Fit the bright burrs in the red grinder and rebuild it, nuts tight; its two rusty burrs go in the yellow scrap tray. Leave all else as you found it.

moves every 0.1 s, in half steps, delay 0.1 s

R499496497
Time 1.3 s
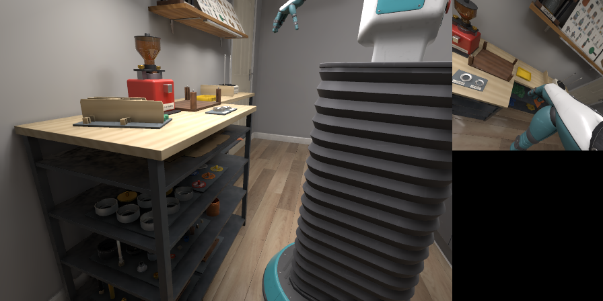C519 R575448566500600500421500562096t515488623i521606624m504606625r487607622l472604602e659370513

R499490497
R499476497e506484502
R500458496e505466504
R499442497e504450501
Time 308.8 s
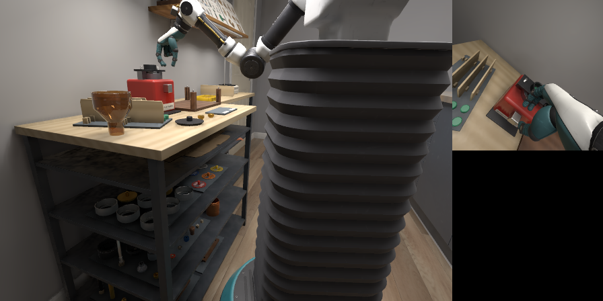C519 R445494507500600501404499528030t515524624i524569625m507569625r490540566l479539559e531491492

R588550447498488499500
R588552447498488499500
R583556449498488499500
R580562451500488500500
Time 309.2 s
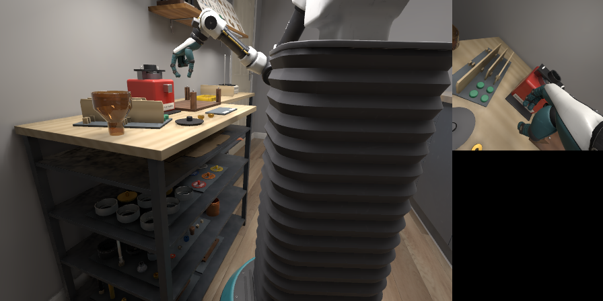C519 R463505497500600501402500520033t515523625i524571625m507570626r490540567l479539560e552497497

R572570456500490500500
R562580459500492500500
R546592468499494497500
R532596478499494497500
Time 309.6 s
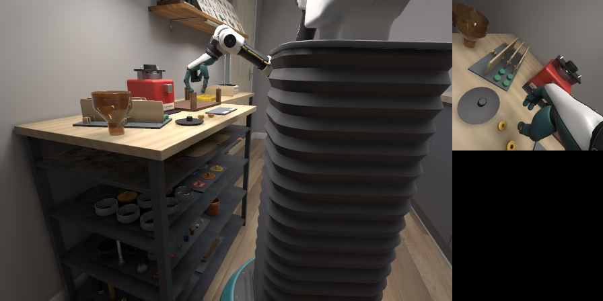C519 R477520489500600501401499514033t515523625i524571625m507570626r490540567l479539560e573501494

R517584489
R506560496
R499532497
R499512497
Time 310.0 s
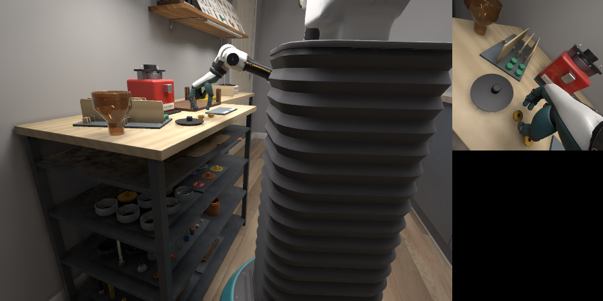C519 R480535487501600500401501511033t515523625i524571625m507570626r490540567l479539560e581505486

hold
hold
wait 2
R494496498
hold
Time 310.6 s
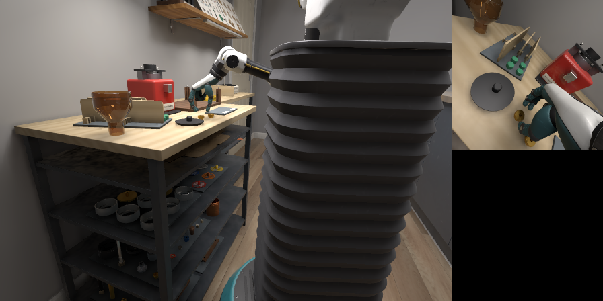C519 R480536487501600500401501512033t515523625i524571625m507570626r490540567l479539560e582505484

R496498499
hold
hold
hold
R501516496501500503500
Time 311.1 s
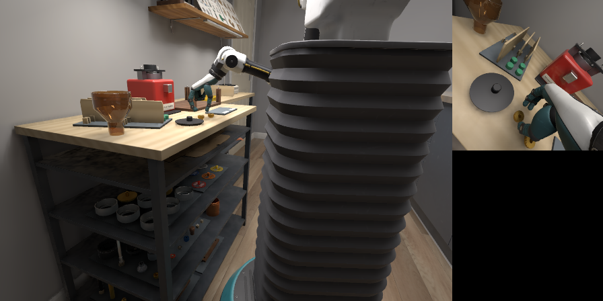C519 R479536487501600500401501512033t515523625i524571625m507570626r490540567l479539560e581505484

R501534496
R501538496
R499524497
R499512497
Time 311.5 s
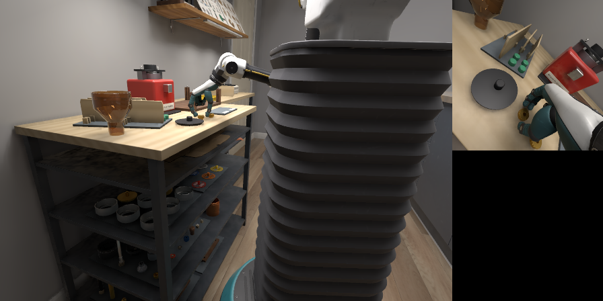C519 R479542487499600501401499512033t515523625i524571625m507570626r490540567l479539560e582506481

hold
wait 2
Rt500506500i500490500m500494500
hold
Rt500506500i500495500m500494500
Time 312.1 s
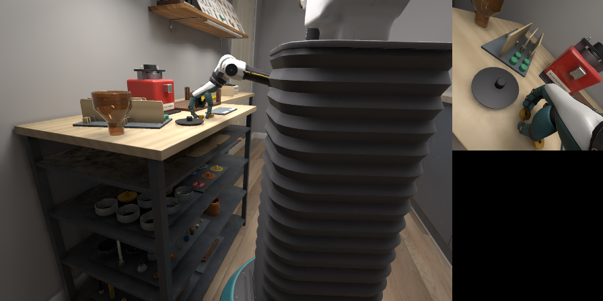C519 R479543487499600501401499512031t515524625i524569625m507570626r490540567l479539560e583507480

Rt500505500i500496500m500495500
Rt501506498i499496499m500497499r500500499l500500499
Rt501517494i498490497m499492496r500500497l500500498
Rt503527489i498486495m499488494l501500497
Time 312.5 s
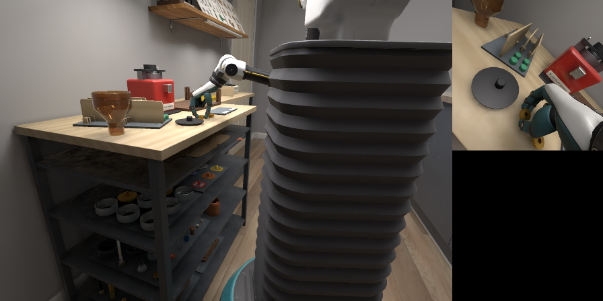C519 R479543487499600501401499512020t515528625i524563626m507564626r490540567l479539560e583507480

Rt503527489i498486495m499488494r500500497
R498490499t503529488i498485494m500487494r500500497l501501497
R498474499i497484494r500500497
R492450504t503529488m499486494r500500497l500500498
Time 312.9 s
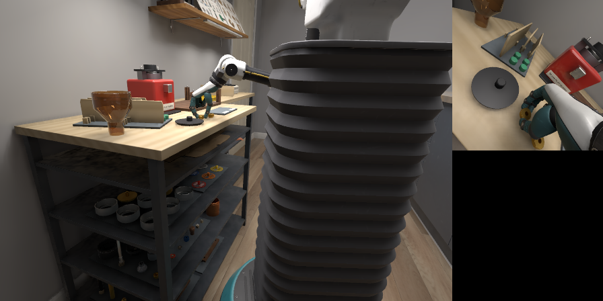C519 R479543487500600501401499512017t515531624i524562625m506563625r490540563l479539556e583507481

R483424513500498500500r500500497l500500498
R467410526500494500500
R451406541500490500500t503527489i497485494m500487494r500501497l500501498
R438414552500490500500t503525490i497486494m501488494l500501498
